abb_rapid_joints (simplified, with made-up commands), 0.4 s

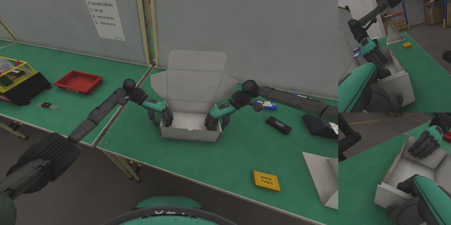R joints 70 54 -87 82 121 -72 -65, 417 -207 28, -36 1 -93, 6 100 -1, 8, tips 18 37 122, 23 59 124, 4 60 123, -12 61 121, -28 64 109. L joints 46 19 -42 64 99 -92 -64, 431 29 46, -46 -25 -85, 8 94 -32, 17, tips 17 -34 122, 21 -66 125, 4 -66 125, -12 -66 121, -28 -84 110. Torso joints 279. Base. Head 0 46. Camera 117 1 528, 63 0 -77, 0 -100 0
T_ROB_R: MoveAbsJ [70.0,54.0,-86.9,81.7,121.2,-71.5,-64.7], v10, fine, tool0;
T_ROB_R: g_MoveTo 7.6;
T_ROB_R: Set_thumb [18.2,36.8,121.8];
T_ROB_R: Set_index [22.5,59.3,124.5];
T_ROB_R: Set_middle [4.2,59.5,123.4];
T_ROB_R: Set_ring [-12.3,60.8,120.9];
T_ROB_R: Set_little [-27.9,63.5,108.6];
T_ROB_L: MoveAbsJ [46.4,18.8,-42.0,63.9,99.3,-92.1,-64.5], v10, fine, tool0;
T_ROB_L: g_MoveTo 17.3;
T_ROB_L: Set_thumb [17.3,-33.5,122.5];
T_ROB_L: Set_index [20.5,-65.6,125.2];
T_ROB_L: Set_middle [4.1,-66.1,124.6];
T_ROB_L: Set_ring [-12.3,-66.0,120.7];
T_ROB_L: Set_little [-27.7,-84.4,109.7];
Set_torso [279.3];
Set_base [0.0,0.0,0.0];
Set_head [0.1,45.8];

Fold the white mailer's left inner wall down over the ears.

T_ROB_R: MoveAbsJ [69.7,53.5,-87.0,80.8,121.6,-71.8,-64.9], v10, fine, tool0;
T_ROB_R: g_MoveTo 0.0;
T_ROB_R: Set_thumb [17.3,44.5,119.4];
T_ROB_R: Set_index [22.3,59.0,124.4];
T_ROB_R: Set_middle [4.2,59.8,123.3];
T_ROB_R: Set_ring [-12.3,60.9,120.9];
T_ROB_R: Set_little [-27.6,63.0,108.5];
T_ROB_L: MoveAbsJ [48.7,18.2,-45.5,64.6,94.4,-91.2,-58.6], v40, fine, tool0;
T_ROB_L: g_MoveTo 18.4;
T_ROB_L: Set_thumb [17.2,-32.4,122.5];
T_ROB_L: Set_index [20.6,-67.0,125.1];
T_ROB_L: Set_middle [4.0,-67.6,124.5];
T_ROB_L: Set_ring [-12.3,-67.6,120.9];
T_ROB_L: Set_little [-27.7,-85.2,109.7];
Set_base [0.0,0.1,0.0];
